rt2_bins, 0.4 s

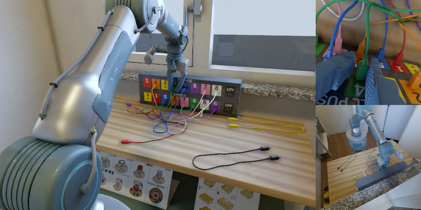R 710 282 114, 9 18 -98, -30 94 14, 21. Base. Camera -60 -317 460, 68 61 -40, 66 -75 -3

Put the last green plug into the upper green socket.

0 112 146 147 130 124 142 196 128 128 128
